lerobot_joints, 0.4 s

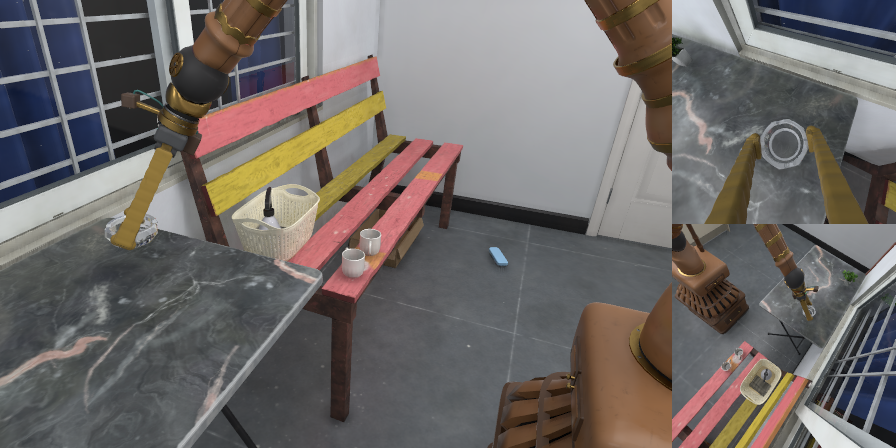R joints -6 36 100 -140 -21 -62, 1019 187 832, 42 28 -86, 56 -83 0, 91. Camera 349 752 1249, 35 -82 -46, -92 -40 2
{"j1.pos": -6.4, "j2.pos": 36.4, "j3.pos": 99.6, "j4.pos": -140.2, "j5.pos": -21.4, "j6.pos": -62.3, "grip.pos": 65}

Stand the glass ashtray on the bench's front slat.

{"j1.pos": -6.1, "j2.pos": 36.1, "j3.pos": 99.9, "j4.pos": -141.3, "j5.pos": -21.5, "j6.pos": -61.2, "grip.pos": 58}
